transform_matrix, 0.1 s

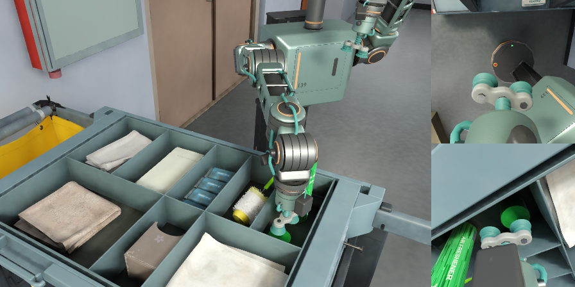R 730 -401 1079, 0 0 -100, 47 -88 0, 0. L 386 -59 1313, -4 -12 -99, -89 -45 9, 40. Camera 1252 -706 1665, -81 23 -54, 27 96 0
right matrix: 0.881 0.472 0.004 0.730 0.472 -0.881 -0.001 -0.401 0.004 0.003 -1.000 1.079; gripper: 0.000
left matrix: 0.460 -0.887 -0.037 0.386 -0.883 -0.453 -0.120 -0.059 0.090 0.088 -0.992 1.313; gripper: 0.040

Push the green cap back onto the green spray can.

right matrix: 0.805 0.593 0.003 0.728 0.593 -0.805 0.000 -0.402 0.003 0.002 -1.000 1.075
left matrix: 0.460 -0.887 -0.037 0.386 -0.883 -0.453 -0.122 -0.058 0.091 0.089 -0.992 1.313
